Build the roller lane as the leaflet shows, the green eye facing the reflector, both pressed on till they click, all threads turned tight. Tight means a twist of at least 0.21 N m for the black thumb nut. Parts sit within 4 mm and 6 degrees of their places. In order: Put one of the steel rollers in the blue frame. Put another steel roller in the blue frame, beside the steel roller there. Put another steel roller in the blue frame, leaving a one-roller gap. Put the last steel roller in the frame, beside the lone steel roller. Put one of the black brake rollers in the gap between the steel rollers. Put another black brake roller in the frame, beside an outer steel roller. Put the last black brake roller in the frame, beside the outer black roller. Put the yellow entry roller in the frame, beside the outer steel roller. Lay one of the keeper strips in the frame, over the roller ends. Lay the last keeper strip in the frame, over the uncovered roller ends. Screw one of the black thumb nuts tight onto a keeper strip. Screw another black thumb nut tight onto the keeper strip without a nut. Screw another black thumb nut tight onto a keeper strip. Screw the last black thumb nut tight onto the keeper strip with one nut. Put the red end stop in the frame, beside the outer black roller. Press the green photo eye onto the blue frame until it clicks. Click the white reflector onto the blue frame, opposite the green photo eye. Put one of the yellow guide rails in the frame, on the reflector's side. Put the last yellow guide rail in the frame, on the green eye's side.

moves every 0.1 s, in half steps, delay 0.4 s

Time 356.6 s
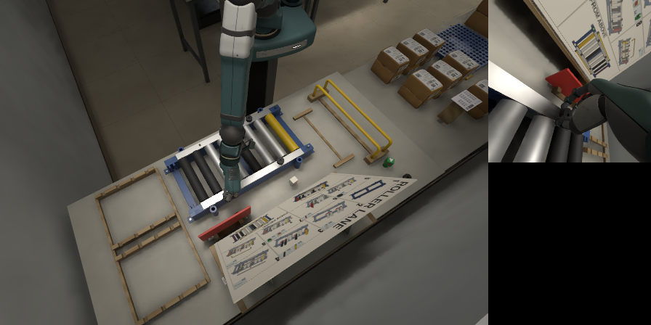C564 R478704322467594498520504402015t520530625i527561624m503559622e497578397

R494498496499542471500
R495500498497544470500
R495500498495544471500
R496500500493544472500
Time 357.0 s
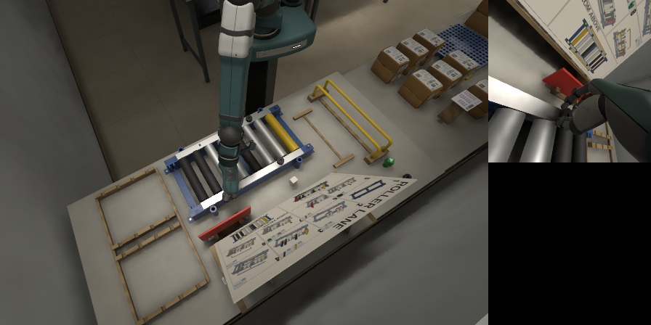C564 R478704322479598503505504400015t520530625i526561624m503558622e496579397

R496500500490544471500
R494500501488546472500
R494500501486546471500
R493502504482544473500
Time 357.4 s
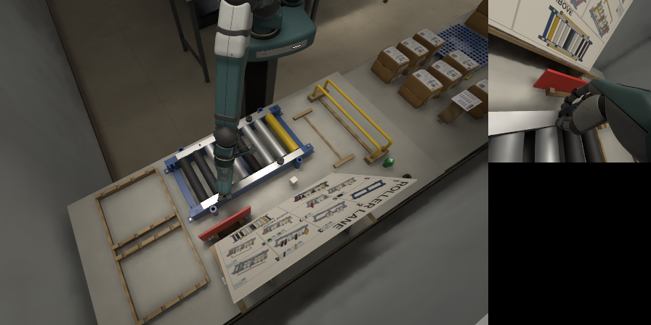C564 R478704322499600504476503403016t519529625i526560624m502559621e494579398

R494502505480542474500t512542479
R494502505481538476500t515541480
R496502504483532479500t517541479
R495502507488524484500t508537481i495484492m502486494
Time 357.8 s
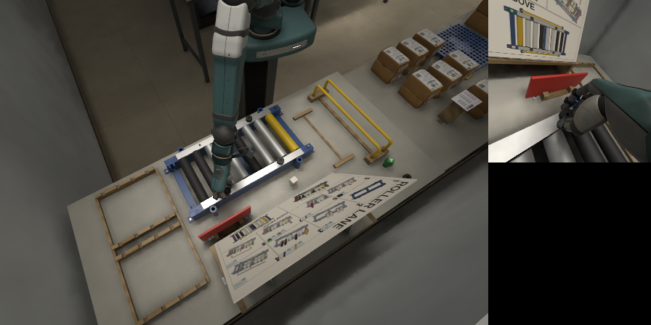C564 R478705322518598493448503414015t515529625i526559624m503559620e493579398

R495502509495514489500t497525488i496487494m502488496
R504502512t495517489i496485492m501490495
Rt494516490
Rt494516489
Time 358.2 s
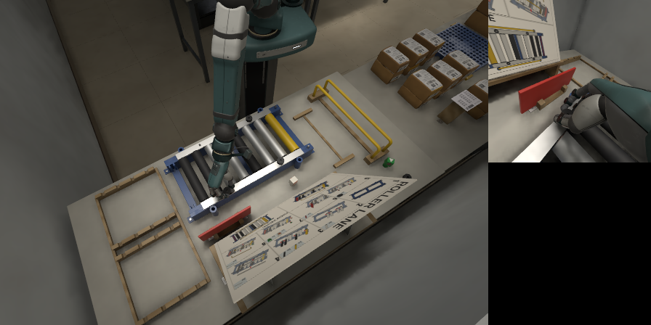C564 R477705321529592475430502429000t532551617i525555623m503556619e492579398

Rt491497504i499499501m500506501
Rt489464511i499517503m500513500
R503502510500500500500t489465510m502512498
Rt486464509m501512497
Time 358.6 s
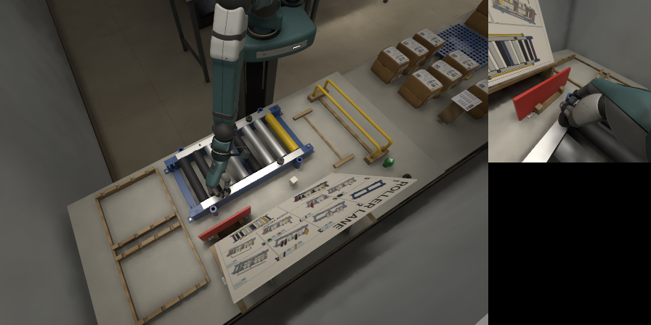C564 R476705321530591472427503432000t531557614i522556623m503555619e492579398

Rt482465506i500504500m499511500
Rt478466504m498507502
Rt474466503m499502503
Rt474469503
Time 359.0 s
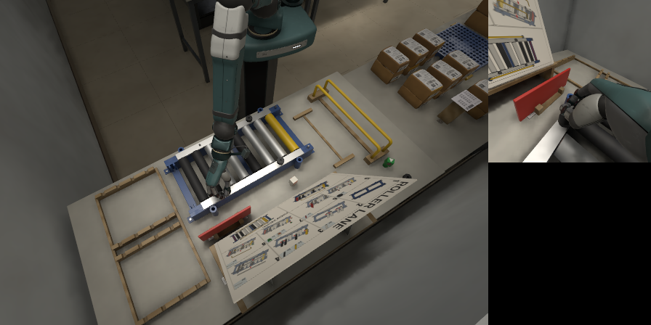C564 R476703320530591471427502432005t528549617i521571625m504567618e492579398

Rt480467505
Rt488467506
Rt496465506
Rt505463506
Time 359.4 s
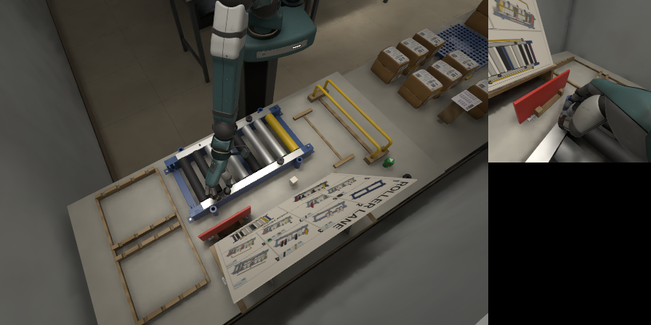C564 R477702321530591470427502432022t516536616i521573625m503575620e492578398

Rt511461505
R513524512505496502500t512460504
R515522508511486508500t511459503
R520520504518472518500t509458502
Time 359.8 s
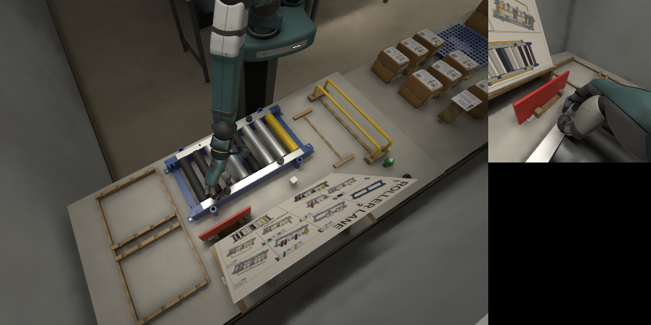C564 R476702320530591470427502432025t516533619i521573625m503574620e492578399

R521520501524458526500t507457502
R521520503527448531500t506457502
R521522505524442535500t504457502
R518526509520440537500t503458500
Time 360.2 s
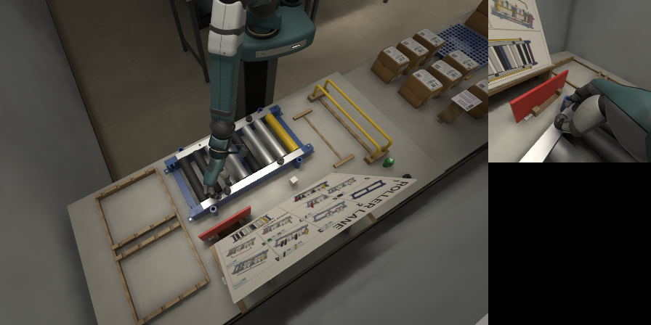C564 R475702321528593475430502428025t521533621i521573625m503574620e492578399

R504508498512442539500t495495499m500499502
R500498500510442538500t494519501m501499503
R503498501505444538500t496525502m501499504
R507500501502446537500t497526500
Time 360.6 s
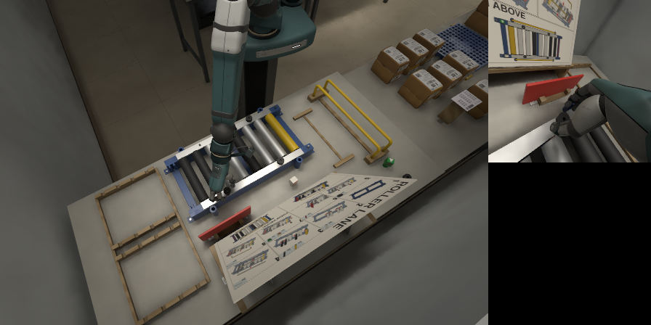C564 R479704321510599499460503408061t525498625i521573625m503574620e495579398

R507506501500456531500t498533495m500499501
R504506500496466524500t499532493
R505502502498482514500t501507498m500499500
Rt502496501
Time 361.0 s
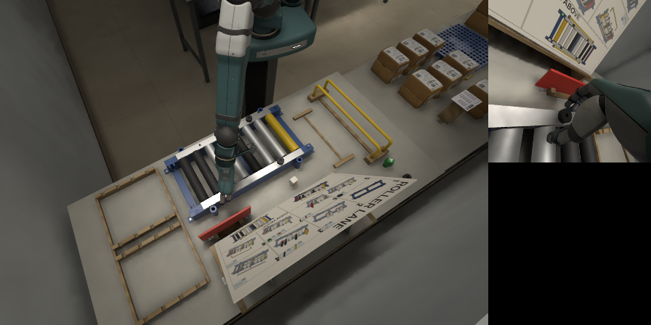C564 R478703322482598503499503400050t520509625i521573625m504574624e496578398

Rt504486502
Rt504480502
Rt502487501
R500498500500500500500t499498500
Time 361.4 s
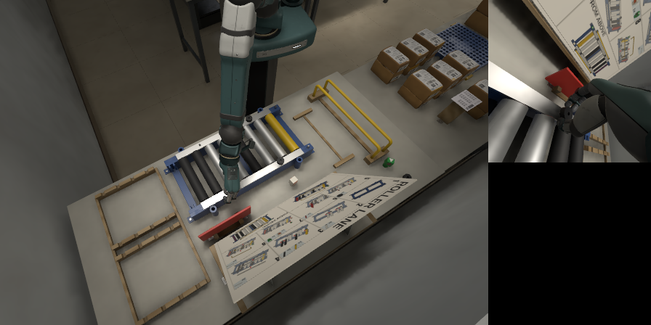C564 R478704322467594498519504402028t518529623i521573625m504573624e497578397

Rt498508499
Rt497512498
Rt499506499m500500501
Rt500501500
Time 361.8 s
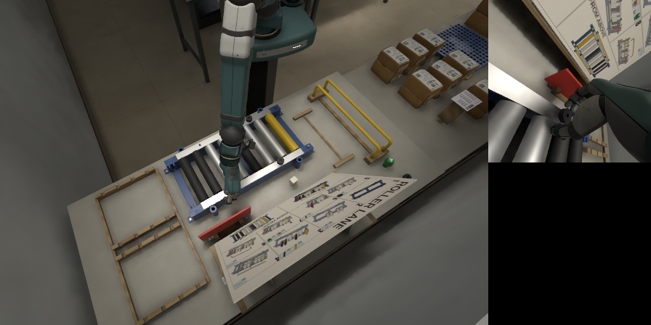C564 R478704322468595497519504402045t521513625i521573625m504572625e497578397

hold
hold
hold
hold
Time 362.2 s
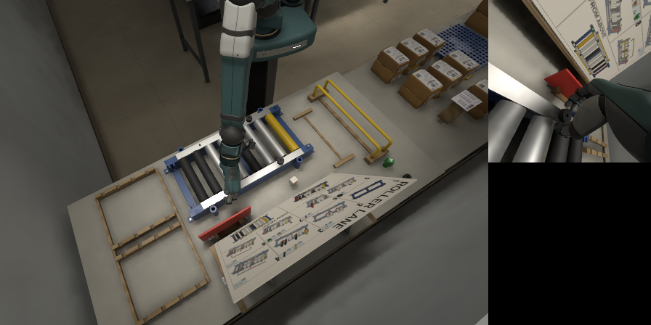C564 R478704322467595497519504402035t519522624i521573625m504573625e497578397

hold
Rt501502500i500496500m500496500
Rt500518500i501489501m500486500
Rt503532493i500477493m501478491
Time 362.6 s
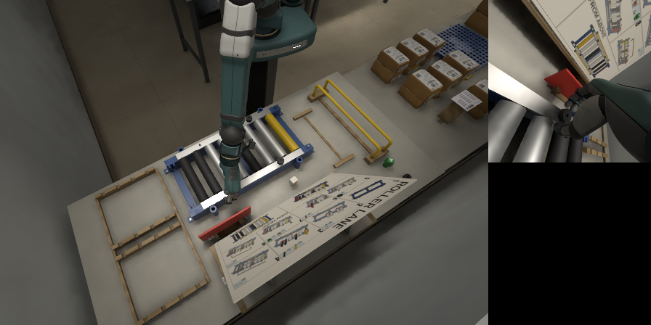C564 R478704322468595497519504402037t519521624i521573625m504573625e497578397

Rt504537487i499477492m501479489
Rt504542480i498477491m501479488
R502500499i498478490m501480487
Rt504541480
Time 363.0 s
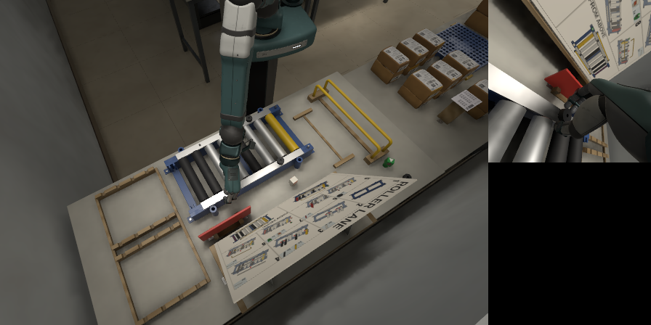C564 R478704322468595498519504402022t519528625i522565626m504563625e497578397

hold
Rt505541480m500480488
Rt506541480
hold
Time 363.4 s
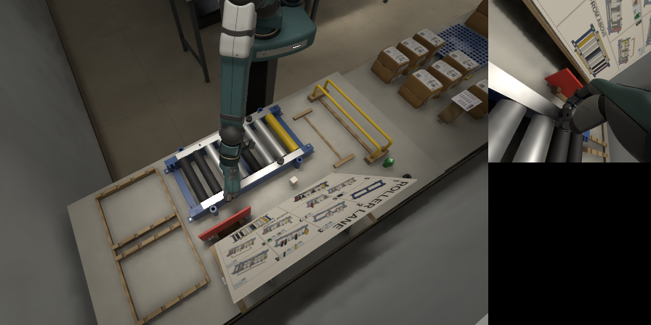C564 R478704322468595498519504402018t519529625i523563625m505560623e497578397

hold
hold
R499498498499510494500
R497496499499520485500
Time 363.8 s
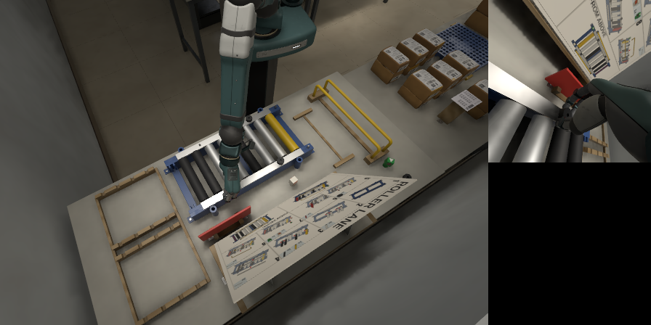C564 R478704322468595498519504402017t520529625i523563625m503559623e497578397

R497498499500530478500
R495498498498538474500
R493498499497542472500
R492498502497544470500
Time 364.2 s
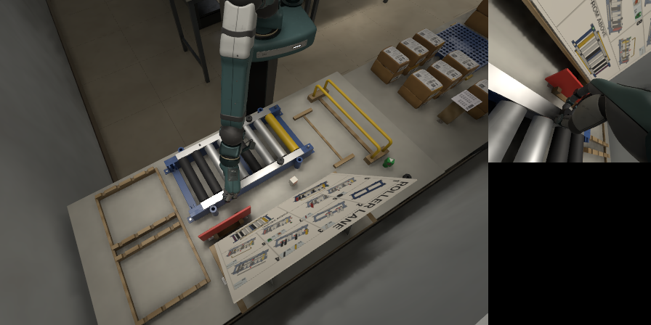C564 R478705322471596500515504401014t525531624i523562624m502558622e497579397

R490498503495544471500
R490498503493544472500
R490498503491544473500
R490500507489544474500
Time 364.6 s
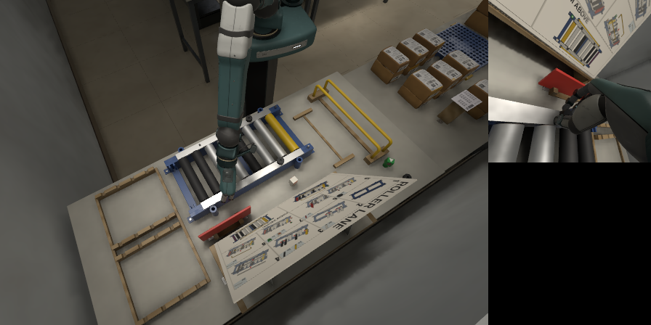C564 R478705321489599505490503401014t523530625i523559623m502559622e495579397

R493500512487544473500
R495502516485542474500t496517489m503484490
R497504517483540475500t497516489m503484488
R498504519484536477500m503484488
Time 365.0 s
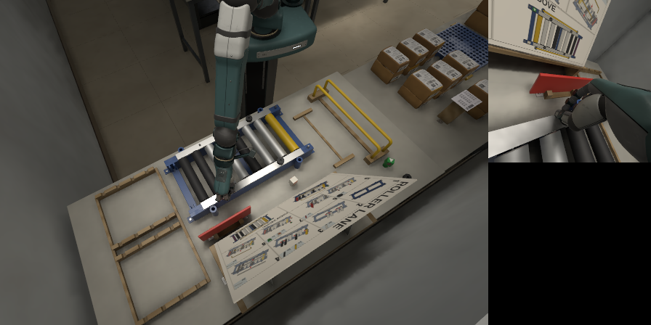C564 R478705320510600499461503408000t530552617i522556622m502556620e494579397

R500504518486530480500m503483488
R502504517490522485500
R504504516496512491500
hold
